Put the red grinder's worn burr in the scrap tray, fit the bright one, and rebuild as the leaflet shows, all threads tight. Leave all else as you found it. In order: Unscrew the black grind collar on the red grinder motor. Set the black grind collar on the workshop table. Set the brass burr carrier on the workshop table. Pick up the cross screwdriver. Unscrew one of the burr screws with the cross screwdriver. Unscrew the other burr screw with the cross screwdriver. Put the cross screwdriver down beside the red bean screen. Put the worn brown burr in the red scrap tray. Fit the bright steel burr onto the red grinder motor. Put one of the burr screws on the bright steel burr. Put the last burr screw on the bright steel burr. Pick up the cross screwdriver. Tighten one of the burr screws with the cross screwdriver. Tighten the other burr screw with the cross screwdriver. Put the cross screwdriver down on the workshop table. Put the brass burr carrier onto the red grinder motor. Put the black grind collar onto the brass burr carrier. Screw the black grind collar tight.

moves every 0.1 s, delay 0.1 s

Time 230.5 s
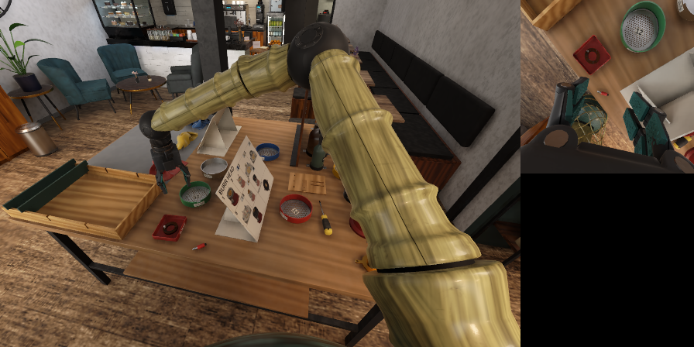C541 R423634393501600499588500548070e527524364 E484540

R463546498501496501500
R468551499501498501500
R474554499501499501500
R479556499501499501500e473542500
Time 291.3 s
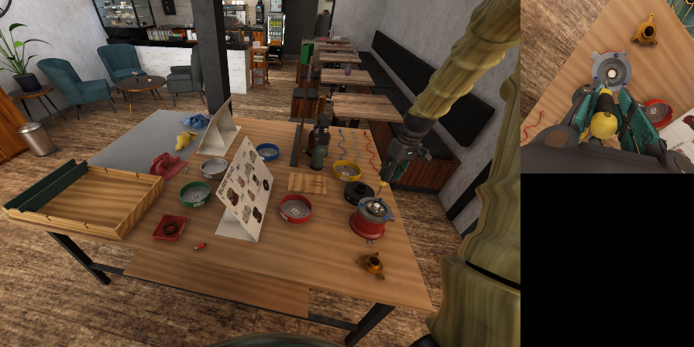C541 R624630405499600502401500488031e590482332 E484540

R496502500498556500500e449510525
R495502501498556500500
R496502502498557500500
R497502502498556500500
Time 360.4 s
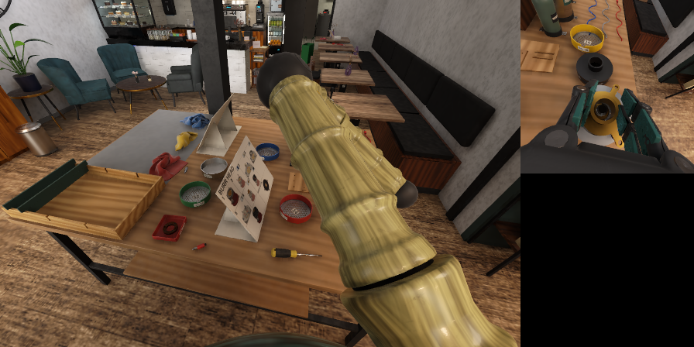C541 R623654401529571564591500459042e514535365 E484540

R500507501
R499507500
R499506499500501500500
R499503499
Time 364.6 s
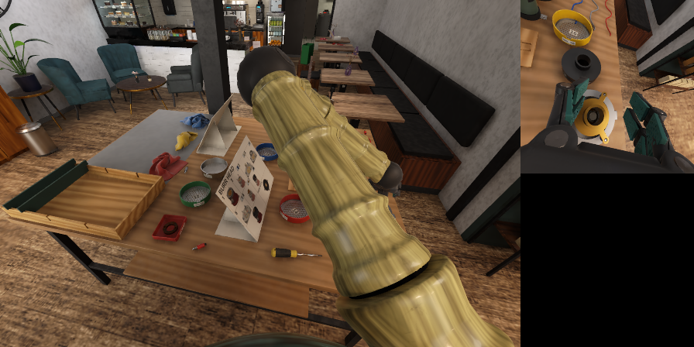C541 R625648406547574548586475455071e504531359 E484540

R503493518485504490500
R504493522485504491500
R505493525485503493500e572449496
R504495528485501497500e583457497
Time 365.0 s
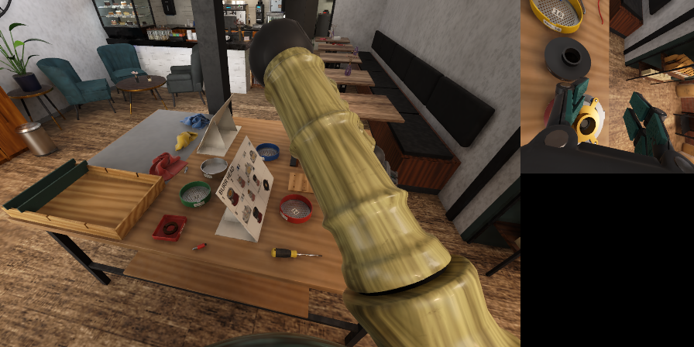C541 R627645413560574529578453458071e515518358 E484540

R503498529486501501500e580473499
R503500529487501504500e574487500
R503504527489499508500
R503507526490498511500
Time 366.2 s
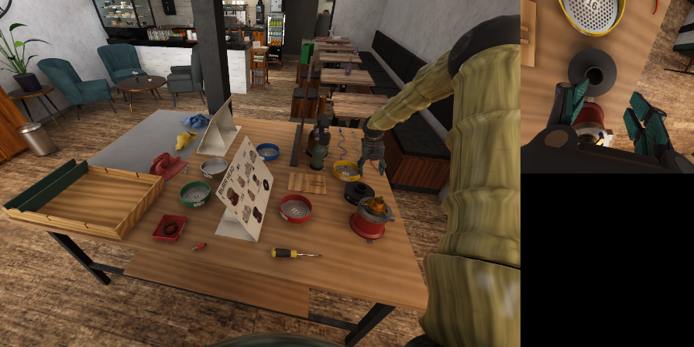C541 R629658444522597499596478480071e605521355 E484540

R500533504502498514500e551545490
R501527501502499510500e538537490
R499517500501499506500e522524493
hold
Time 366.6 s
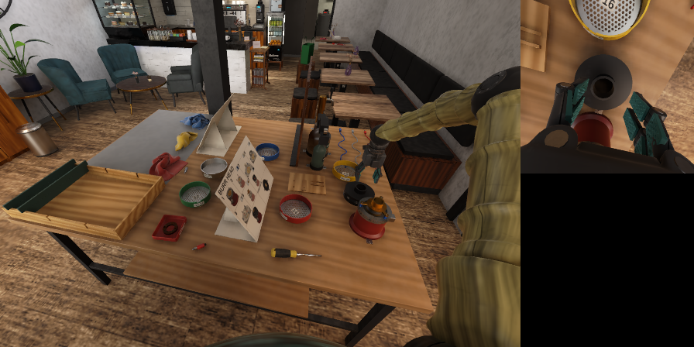C541 R629671446502600499598498483071e623539352 E484540

R495499499501500500500
hold
R495498497500500499506
R494507498
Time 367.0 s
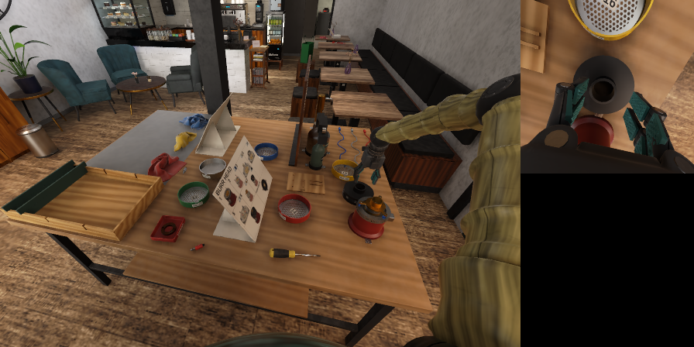C541 R626673446500600500599500483071e622540350 E484540

R493518498500500500500
R496523498
R499522499
R501520499
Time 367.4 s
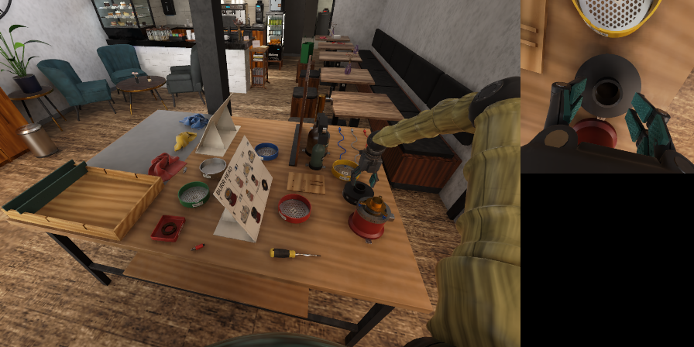C541 R625679445500600499599500483077e622543352 E484540

R502518500
R503514501
R503510500
hold
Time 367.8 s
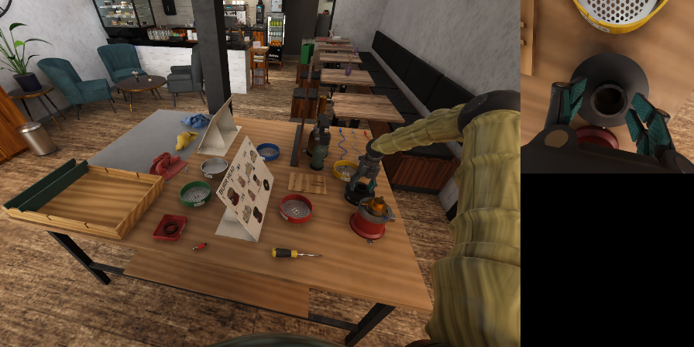C541 R628685446500600499599500483077e625550355 E484540

hold
R497497499
hold
hold
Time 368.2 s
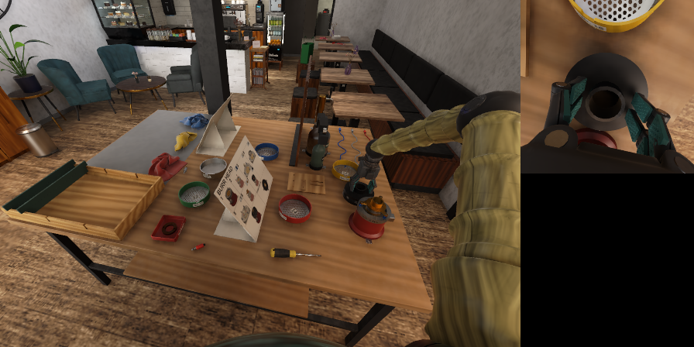C541 R627687446500600500599500483077e622550355 E484540

hold
R498499499
hold
R500500499
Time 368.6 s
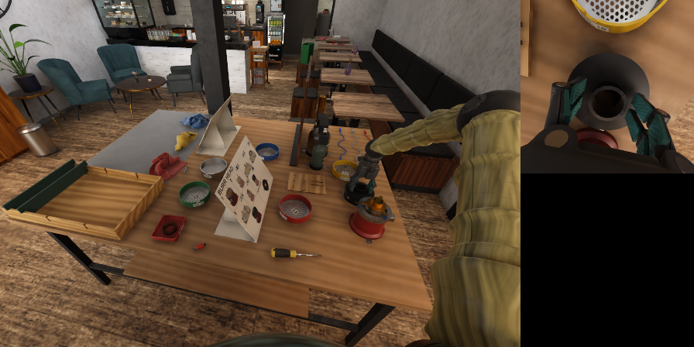C541 R627687446500600500599500483077e623549355 E484540

hold
hold
R500500500500500500460
R498499500501500500460
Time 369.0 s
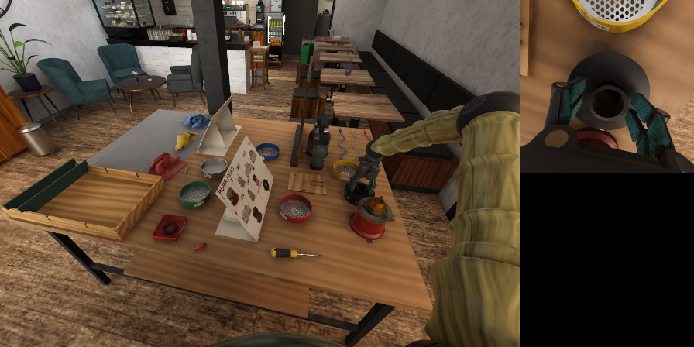C541 R628687446500600500599500483077e624550355 E484540

R498498499501500500460
R498498499500500500460
R498498499500500500490
R499498500500500500490
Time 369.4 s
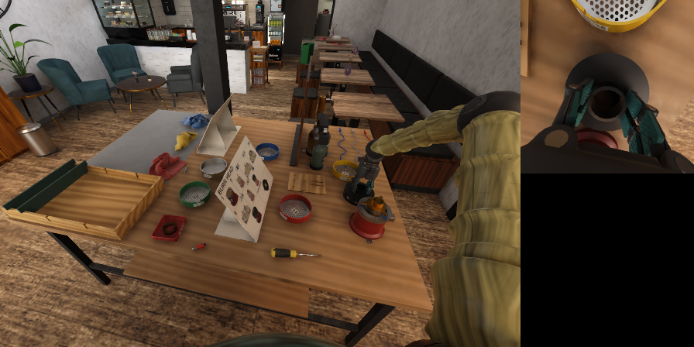C541 R627687446500600500599500483055e623550355 E484540

R500498499500500500490
hold
hold
hold
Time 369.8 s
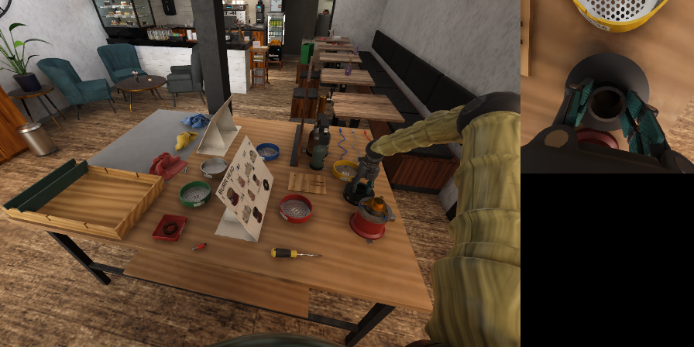C541 R628687446500600500599500483055e624550355 E484540

hold
hold
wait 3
R500497500
hold
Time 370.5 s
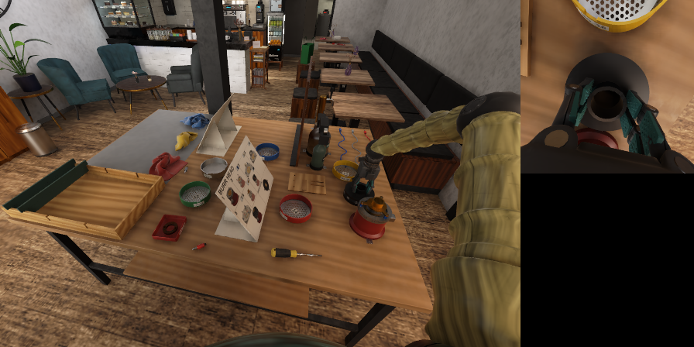C541 R628687446500600500599500483055e624550355 E484540

hold
hold
R500492499
R500485499
R499473499
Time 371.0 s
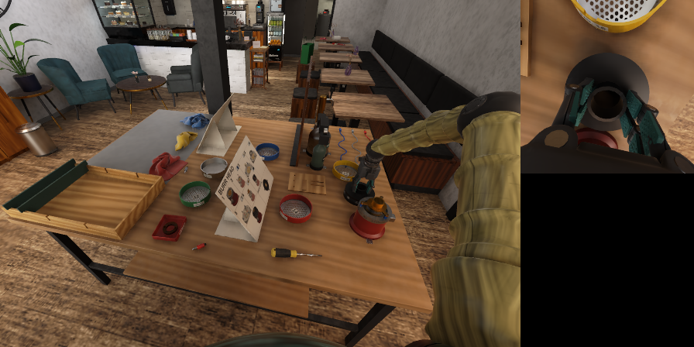C541 R628687446500600500599500483055e624549354 E484540

R499461499
R499453499
R498450498500501500500
R498450496500502499500
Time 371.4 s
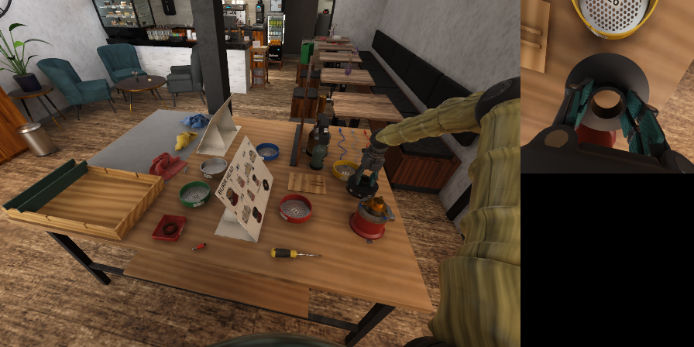C541 R628672446500600500599500483055e626540350 E484540

R498450495499502499500
R498451491499502500500
R497453487499503500500
R497456480500505500500
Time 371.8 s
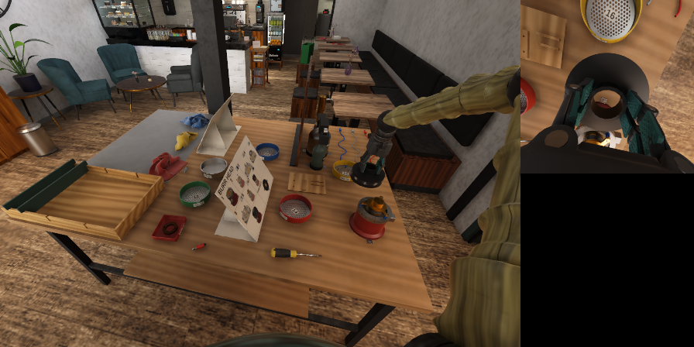C541 R628651444500600500598500481055e628526343 E484540

R496461472500506500500
R495471464499507500500
R494480459499508500500
R493490456499508500500
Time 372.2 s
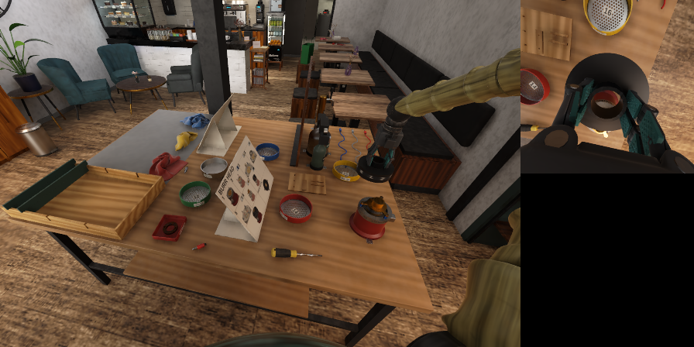C541 R626636433500600501596500472055e631512331 E484540

R493498454499508500500
R494507454499508500500
R494513458499508500500
R495520465499508500500
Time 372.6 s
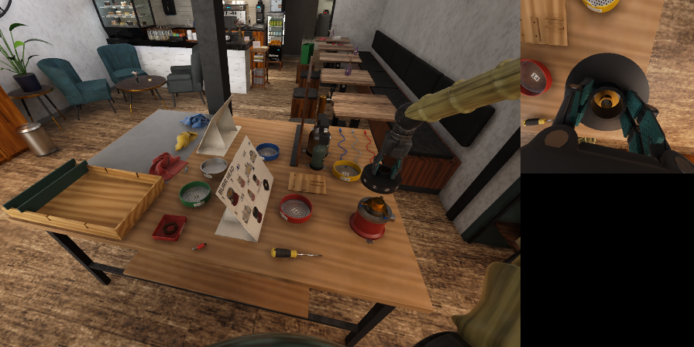C541 R624635414500600501592500461055e633501320 E484540

R495524474499507500500
R496526482499505500500
R498525488500503500500
R499520494
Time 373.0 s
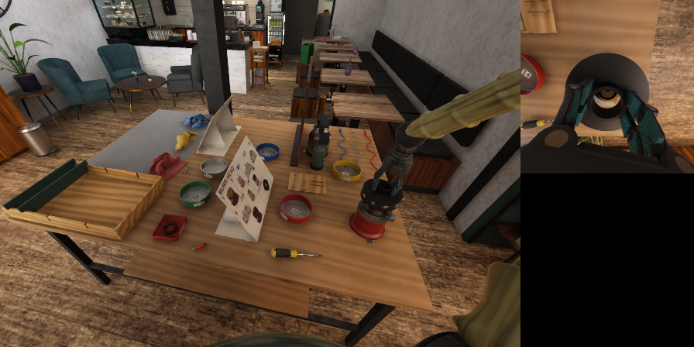C541 R623645402500600500588500452055e632499320 E484540

R499514497
R499506499500500500500
hold
hold
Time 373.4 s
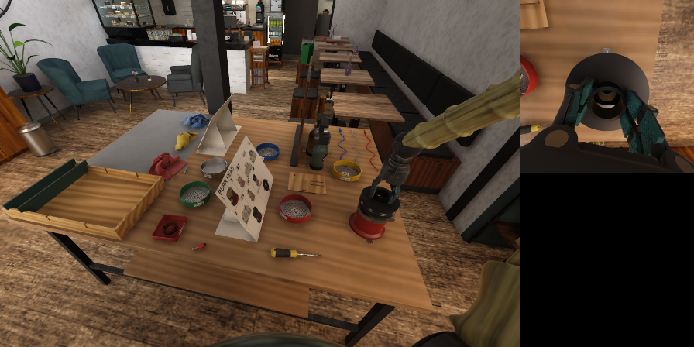C541 R622652400500600500587500451055e632502323 E484540

hold
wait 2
R499499500
hold
hold
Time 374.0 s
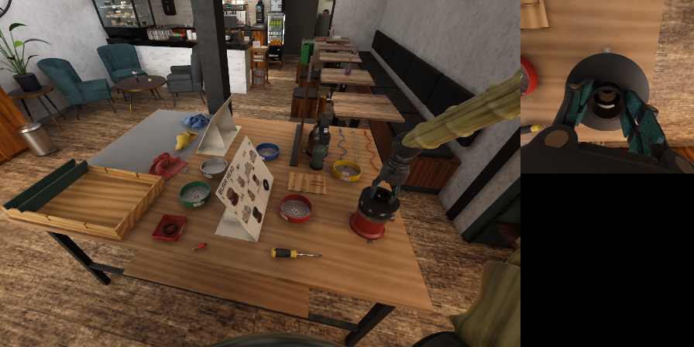C541 R622652400500600500587500451055e632502323 E484540

hold
R499504499
R499510500
R500512500
R500509500
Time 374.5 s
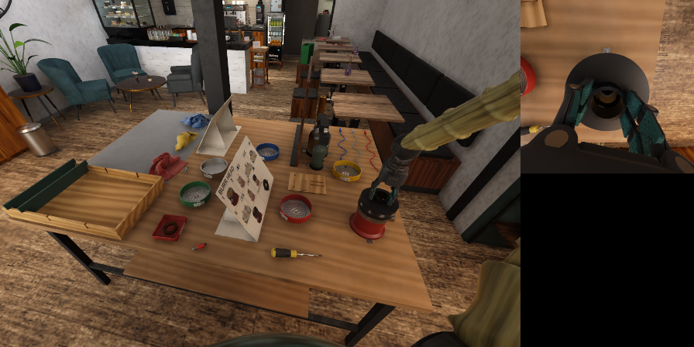C541 R622654400500600500587500451055e632504325 E484540

R499505499
R499502499
hold
R499499500
